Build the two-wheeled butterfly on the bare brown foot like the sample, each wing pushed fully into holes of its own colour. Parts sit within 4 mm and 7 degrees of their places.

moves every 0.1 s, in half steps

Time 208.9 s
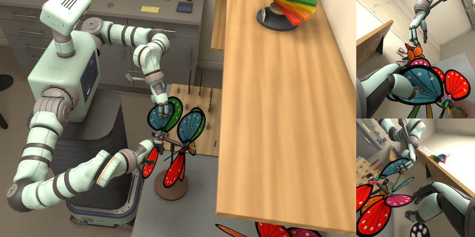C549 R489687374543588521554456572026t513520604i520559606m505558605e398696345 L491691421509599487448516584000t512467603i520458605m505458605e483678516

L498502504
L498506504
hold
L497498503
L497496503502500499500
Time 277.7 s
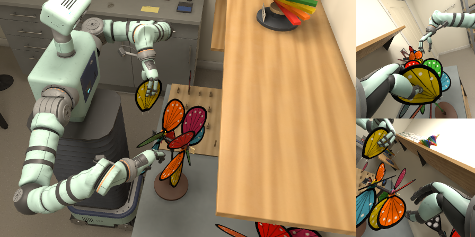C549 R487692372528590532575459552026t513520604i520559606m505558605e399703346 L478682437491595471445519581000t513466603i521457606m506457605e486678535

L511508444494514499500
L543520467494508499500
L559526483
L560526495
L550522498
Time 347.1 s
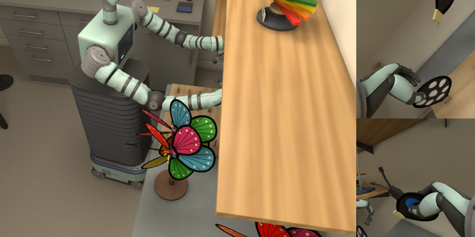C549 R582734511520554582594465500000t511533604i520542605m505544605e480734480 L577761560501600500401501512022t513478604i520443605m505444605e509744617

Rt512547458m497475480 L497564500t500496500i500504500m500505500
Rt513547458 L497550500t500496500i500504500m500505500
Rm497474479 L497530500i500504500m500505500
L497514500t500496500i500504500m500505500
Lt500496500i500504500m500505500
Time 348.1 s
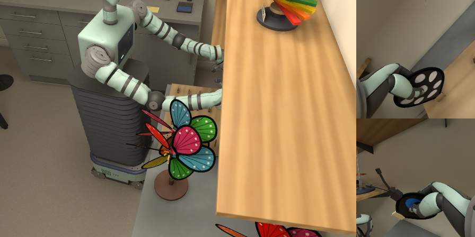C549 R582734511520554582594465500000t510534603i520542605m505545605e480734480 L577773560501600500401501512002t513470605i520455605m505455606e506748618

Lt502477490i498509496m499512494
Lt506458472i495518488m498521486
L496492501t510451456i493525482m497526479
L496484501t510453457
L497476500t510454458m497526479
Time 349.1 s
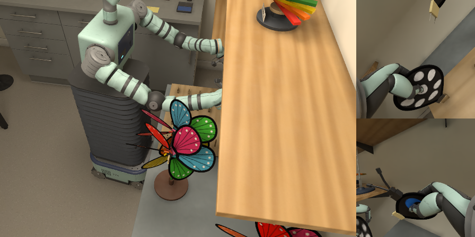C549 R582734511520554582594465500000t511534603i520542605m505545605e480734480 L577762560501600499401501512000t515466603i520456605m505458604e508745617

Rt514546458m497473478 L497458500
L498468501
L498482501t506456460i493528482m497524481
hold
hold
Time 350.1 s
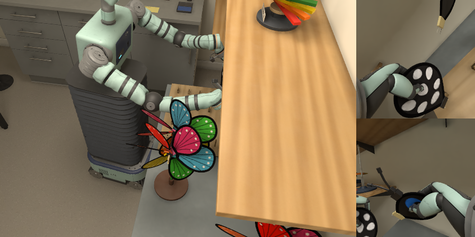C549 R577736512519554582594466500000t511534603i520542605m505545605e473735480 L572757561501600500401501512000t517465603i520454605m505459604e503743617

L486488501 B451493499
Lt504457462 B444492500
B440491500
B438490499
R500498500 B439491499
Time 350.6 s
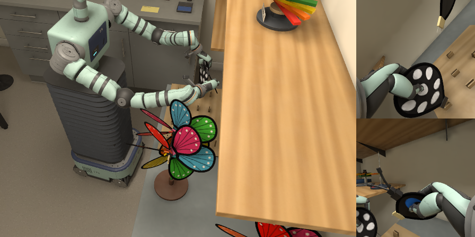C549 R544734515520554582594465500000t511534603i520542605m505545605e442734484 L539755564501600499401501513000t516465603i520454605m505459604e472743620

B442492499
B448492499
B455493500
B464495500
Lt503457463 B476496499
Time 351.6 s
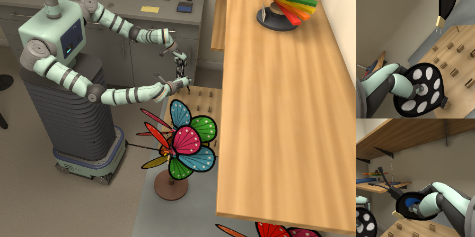C549 R515735519520554582594466499000t512534604i520542605m505544605e412734488 L510756568501600500401501513000t516465603i520454605m505459604e442743624

hold
hold
hold
Lt502457464
hold
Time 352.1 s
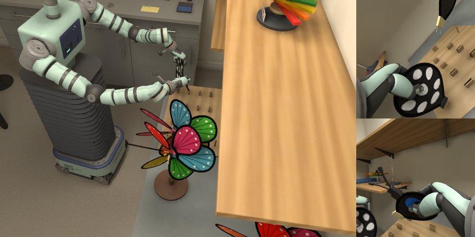C549 R513734519520554582594465500000t512534604i520542605m505544604e411734488 L509756568501600500401501513000t516465603i520454605m505459604e442743624

hold
R483498496 L497492503496500501500
R464502488 L501488507488500502500
R444506479 L505482509480502504500
R425510471 L509476514474502506500
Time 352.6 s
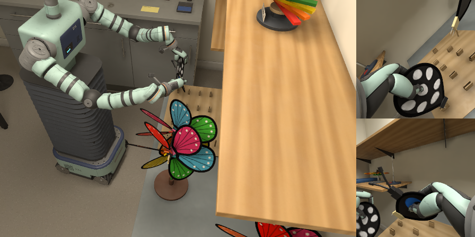C549 R507736516521554581594465499000t512534604i520542605m505544604e406741484 L510754569499600491401501513000t515465603i520454605m505459604e442743626

R412512466 L511474517469502507500
R408514464 L511474517467502507500
R408514464 L510474518467502507500
R407516462 L510474518465502508500
R407516462 L511474517465502508500
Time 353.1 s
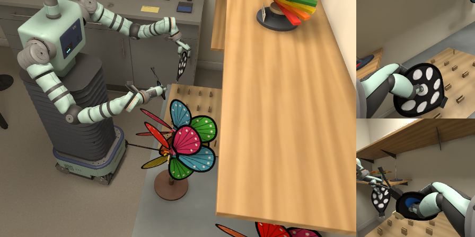C549 R483740506521554581594465499000t512534604i520542605m505544604e385756472 L513747572492592461401498516000t515465603i520454605m505459604e441743631

R408514464 L511474517467502507500
R407514462e421526477 L512474518467502507500
R407516462 L511474517467502507500
R408516464i490470478m498473476 L511476517467502507500
R408516464 L513476515465502508500
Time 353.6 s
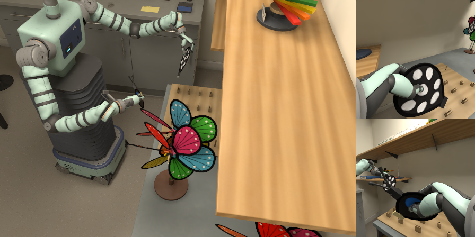C549 R457745496521554581594465499000t512534604i520542605m505544604e361763465 L517740576484574434402496519000t515465603i520454605m505459604e441743634

R407514462 L513476515465502508500
R407514462e415506494 L510476515467502507500
R407516462t514547457m498474478e416506502 L510476515467502507500
R408516464e417500503 L510478515467502507500
R411514464e419494505 L511478514467500507500
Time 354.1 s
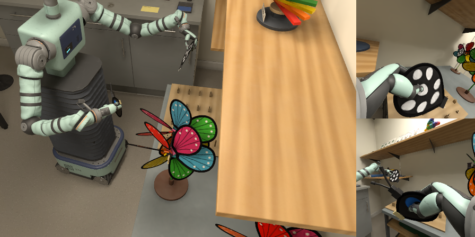C549 R432750486521554581594465499000t512534604i520542605m505544604e336764465 L520733579478547414403496523000t515465603i520454605m505459604e441743634

R415514466e425492507 L511476514467500507500
R429512470e440492508 L511476514465502508500
R449506479 L511478514465502508500
R471502487 L511480514468502508500
R488500495 L510480512469502507500
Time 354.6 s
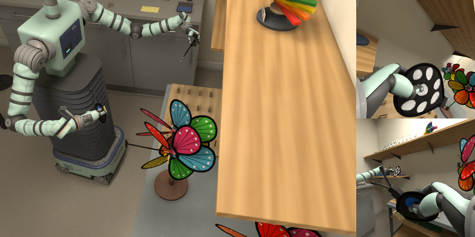C549 R416753479521554582594465499000t512534604i520542605m505544604e321762467 L524727582474515405403496526000t515465603i520454605m505459604e442742632

L508482509475502505500
L504486507483500504500
L501490504488500502500
hold
hold
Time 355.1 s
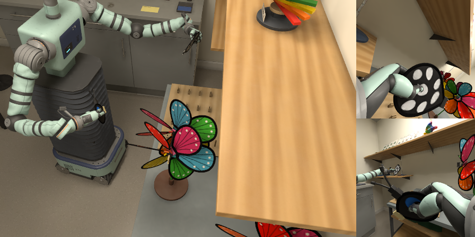C549 R416754479520554582594465499000t512534604i520542605m505544604e321762467 L525724584473500404404497527000t515465603i520454605m505459604e443740630

hold
hold
hold
R500498503
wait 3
B500498500
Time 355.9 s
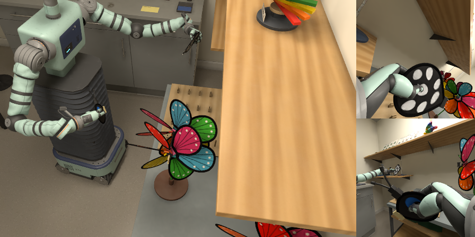C549 R416754479520554582594465500000t512534604i520542605m505544604e321762467 L525724584473500404404497527000t515465603i520454605m505459604e443740630

B501491501
L497496500 B503483502
B504474503
B505466504
B506459505
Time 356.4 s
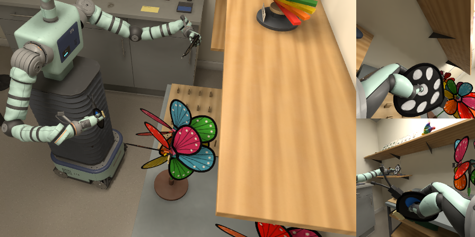C549 R415754469520554582594465500000t512534604i520542605m505544604e320762455 L524724575474500403404497526000t515465603i520454605m505459604e441740620

B507453506
B507447507
B508442507
B509438508
B510434508
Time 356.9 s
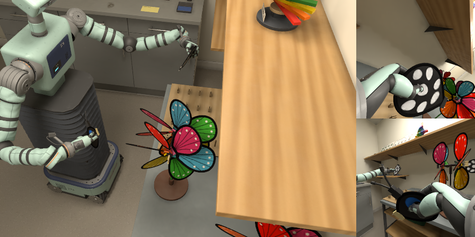C549 R414753441517554582594465503000t512534604i520542605m505544604e320762424 L520724549477500403403497523000t515465603i520454605m505459604e436740592

B510433508
B510432508
B510432509
B510434508
Lt502457464i492529480m497523482 B509436508
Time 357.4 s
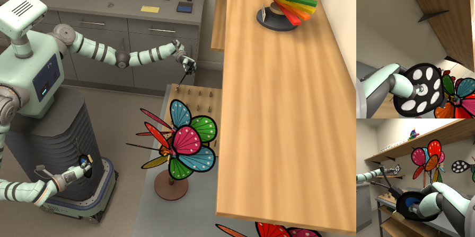C549 R414754404515554583594465506000t512534604i520542605m505544604e320762386 L516724516480500402402497520000t515465603i520454605m505459604e431740557

B508440507
B508445507
B508450506
B507456506
Li492528481m496524480 B505463505
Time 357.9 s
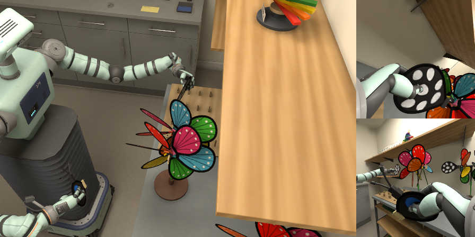C549 R415754376513554583593465508000t512534604i520542605m505544604e321762355 L514724491482500402402497518000t514465603i520455605m505457605e428740530

B504470503
B503479502
B502488502
hold
hold
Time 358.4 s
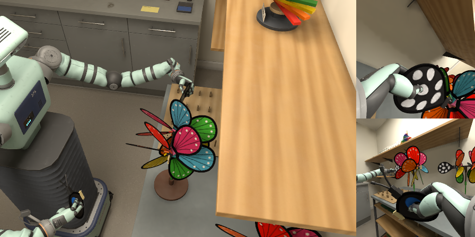C549 R415754367512554584593465509000t512534604i520542605m505544604e322762345 L513724482483500401401497517000t514465603i520455605m506457605e427740520

hold
hold
hold
hold
hold
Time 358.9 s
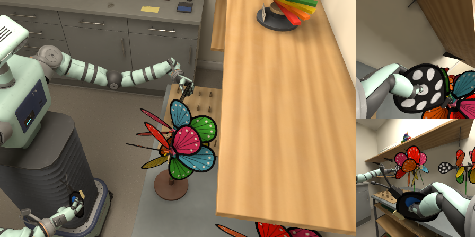C549 R415754367512554583593465509000t512534604i520542605m505544604e322762345 L513724482483500401401497517000t514465603i520455605m506457605e427740520

hold
hold
hold
R519490498505502503500 L498496504500498497500
R541480493511504507500 L498496507499496496500
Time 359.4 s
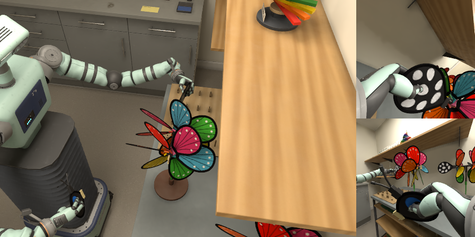C549 R417753367512553584594466508000t512534604i520542605m505544604e324762344 L513724483484500401401498516000t514465603i520455605m506457605e427741520

R561472489515508509500 L498498507499494496500t503457465m496525479
R575468488519510510500 L498496507499494496500
R582466487523510512500 L498496510501494494500
R585464487523510512500e582492490 L496496511501492494500
R585464487523510512500 L496496511499492493500
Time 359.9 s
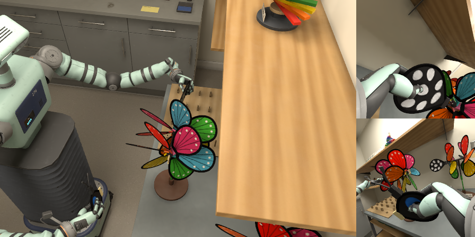C549 R438745363513537592597476496000t512534604i520542605m505544604e342759339 L514724485490501401401502510000t514465603i520455605m505457605e425744521

R584464488523512512500 L496496511498492491500
R582464487520512512500 L496496511498490491500
R582464487520512512500 L496496508501490492500
R585462487523512512500 L496498501501492492500
R585462487523512512500 L495496494499492493500
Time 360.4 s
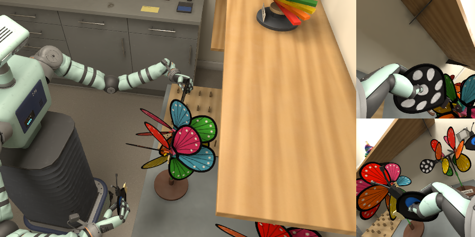C549 R462735359518519596598490483000t513534604i520542605m505544604e363753338 L514724487499501400401510501000t514465603i520455605m505457605e422748520

R585464487521512513500 L494496489498492494500
R584464488521512513500 L493496488499492493500
R582464492523512512500 L493496488501494494500
R577466499520510512500 L494496489500496497500
R565472519515508509500 L494498489
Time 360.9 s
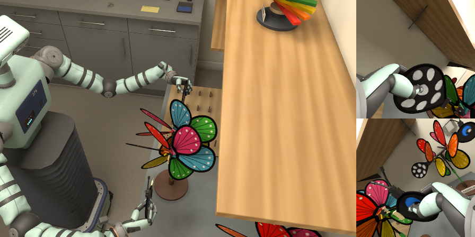C549 R485726357526501597596507474000t513534604i520542605m505544604e383743341 L513723483505501400401515495000t514465603i520455605m505457605e419752516

R547480539511508507500 L494498487499500498500m496525478
R527488545 L493496485
R510492541503502500500 L494496487
R502496524 L495496491
hold
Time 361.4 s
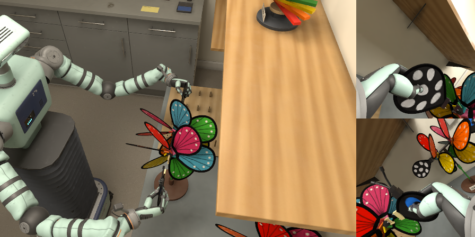C549 R493723366529497596595511472000t513534604i520542605m505544604e388742345 L512723480505501400401516495000t514465603i520455605m505458605e418753514

Ri490469477
hold
hold
R499496511499500498500 L497498490
R501498520 L495498478499500498500
R503498523499500498500 L494498474
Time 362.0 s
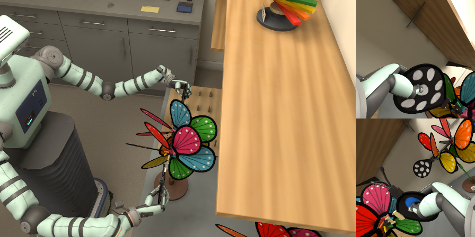C549 R494723368529497596595511472000t513534604i520542605m505544604e388743346 L512724477505500400401516495000t514465603i520455605m505458605e418754513

R502498522500500497500 L495498475499500498500
R501496520500500497500 L496496480
R500496516 L496496485
R498496510
L496498498
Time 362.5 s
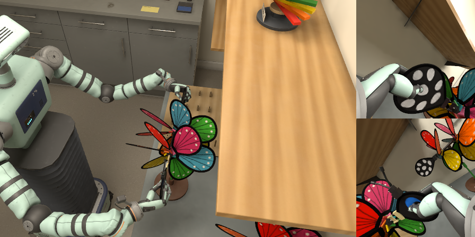C549 R495723372529497596595509472000t513534604i520542605m505544604e389744347 L512724472505500400402517495000t514465603i520455605m505458605e418754510

hold
hold
R498496501
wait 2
R497496503 L497496500499502498500
R498496504500498500500 L497494497
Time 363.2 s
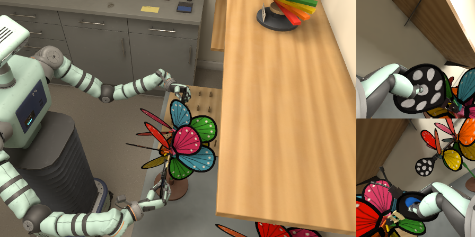C549 R495723372529497596595509472000t513534604i520542605m505544604e389744348 L511724472505499400402517495000t514465603i520455605m505458605e418754510

R499496508 L496496493
R499496511 L495498491
R500496513 L495498491i492528480m496526477
R500496513 L495496491
R499496511 L496496493e501498507
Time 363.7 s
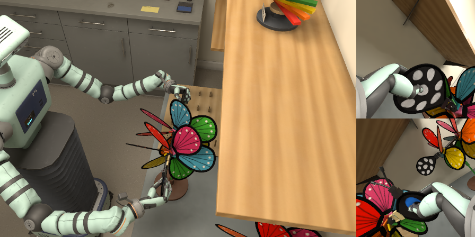C549 R495723375528497596596509472000t513534604i520542605m505544604e390744348 L511724469504499400402517495000t514466603i520455605m505458605e417755509

R498496507 L496496495e502498512
Le502498506
hold
hold
R498496507 L496496493
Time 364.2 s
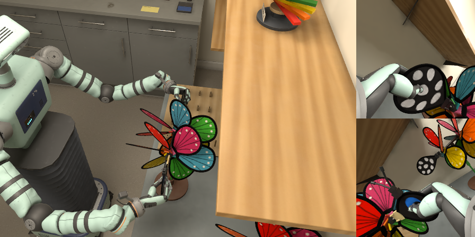C549 R495723376528497596596509472000t513534604i520542605m505544604e390744349 L511724469504499400402517495000t514466603i520455605m505458605e417755511

R499496514 L495496488
R500496518 L494496484
R501496523 L494496479
R501496530t511547457i490472481m498476482 L494498474t509455459i493526483m497525480
R503496532 L494498471
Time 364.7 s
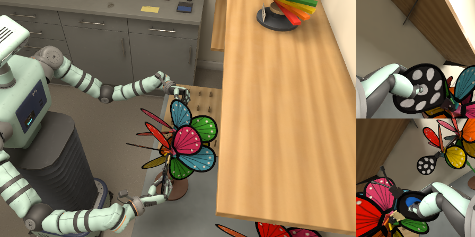C549 R496723377529497596595509472000t512534603i520543605m505544604e390744349 L511723468505499400402517495000t514465603i520455605m505458605e417755510

R501496530
hold
R502496524 L495498478
R500496518 L494498484
R499496511 L497498490
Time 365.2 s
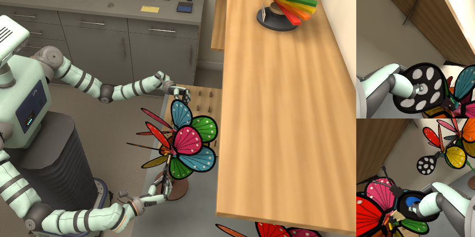C549 R495723377529497596595510472000t512535603i521543606m505544604e390744349 L511723468505499400402517495000t516464602i520454605m505457605e417755510

R498496507 L498496494
R498496507 L497496497
R498496504 L499496498
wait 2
Rt508541470i492477487m498480487 L497498500t505462472i495522488m498520486
Rt502516494i497492497m499493497 Lt501485494i498508497m499508496
Rt500499500i500501500m500501500 Lt500501500i500499500m500499500
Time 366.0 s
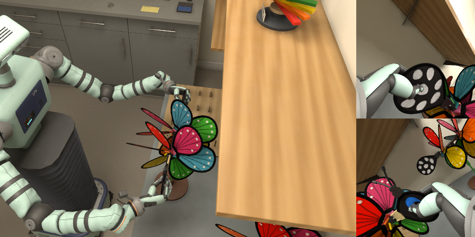C549 R495723376528497596596510472000t512534604i521544606m505545605e390744349 L511724468505499400402517495000t515465603i520454605m505457605e417755511

Rt500499500i500501500
Rt501499499i500502499m500501499 Lt501501499i500498499m501499499
Rt501499499i500502499m500502499 Lt500501499m500498499
R497496503t501496500i500507500m500506500 Lt500505500i500495500m500493500
Rt501489501i500512500m500512501 Lt498513501i500489500m500486500
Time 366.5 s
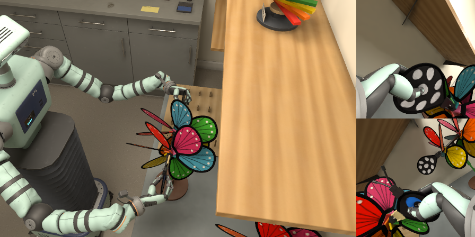C549 R495723377528497596596509472008t512529604i521549605m505550604e390744349 L511724468504499400402517495008t515470603i520449605m505451605e417755510

Rt501484501i500515500m500516501 Lt498518501i500486500m500484500
Rt500488501i499512500m500511501 Lt498513501i500490500
hold
Rt500498500 Lt499502501
hold
hold
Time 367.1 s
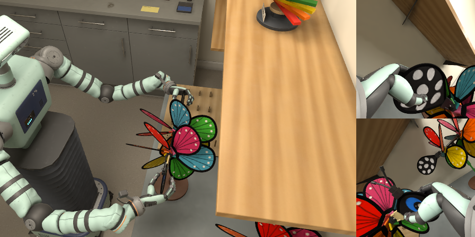C549 R495723377528497596596509472035t513516605i520563606m505563606e390744349 L511724468504499400402517495036t513485604i520437605m505437605e417755510

hold
hold
hold
hold
R497496500 L497496503
R497496497 L498496504
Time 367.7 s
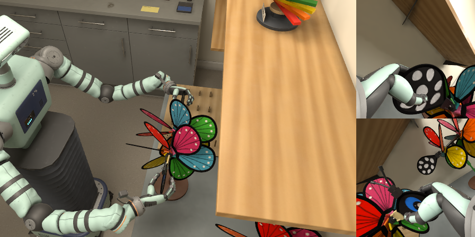C549 R495723376528497596596509472035t513516605i520563606m505563606e390744349 L511724468504499400402517495036t513485605i520437605m505437605e417755510

R495496494 L499496508
R494496487 L500496516
R494496479 L501496523
R492498468 L502496534
R490498456 L504496546
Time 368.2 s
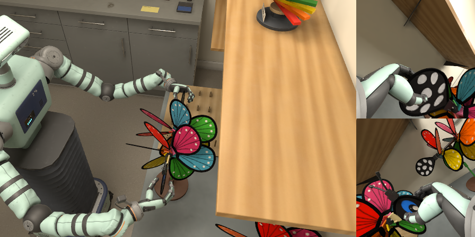C549 R494723371528497596596509472035t513516605i520563606m505563606e389744347 L512724473504499400402517496036t513485605i520437605m505437605e418754513

R488496448 L507496556
R485496440 L505498563
R477496434 L499498571
R465496435 L487496573
R445496452 L462496564
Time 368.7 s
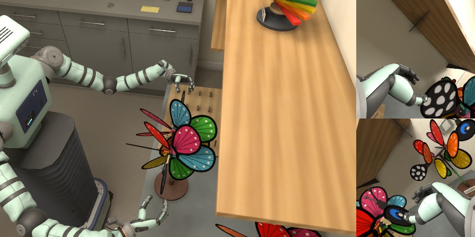C549 R489723354528497596596509472035t513516605i520563606m505563606e386741342 L512724491504499400402517495036t513485605i520437605m505437605e418752523

R426496470 L439496552e461530532
R419496483 L429496543e455534527
R423494488 L431496536e455530527
R440496493500498500500 L446496526e464522522
R461498496 L464498519e477514513
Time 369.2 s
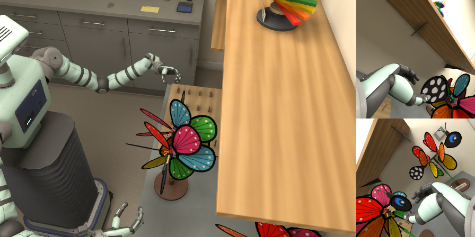C549 R470723349528497596596509472035t513516605i520563606m505563606e369746334 L496723502505500400402517495036t513485605i520437605m505437605e406760531

R480500498 L482500510
R493498501
L498496501
hold
hold
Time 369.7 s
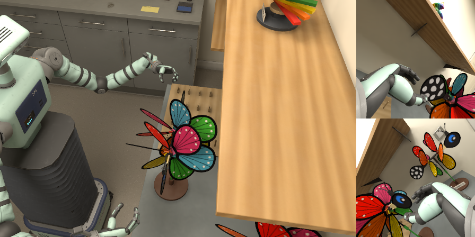C549 R468723348528497596596509473035t513516605i520563606m505563606e366747334 L494723504505499400402517495036t513485605i520437605m505437605e405761532

hold
hold
hold
hold
hold
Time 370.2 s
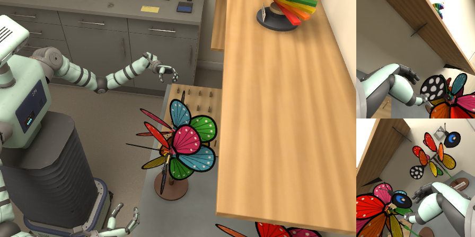C549 R468723348528497596596509473035t513516605i520563606m505563606e366747334 L494723504504499400402517495036t513485605i520437605m505437605e405761532

done
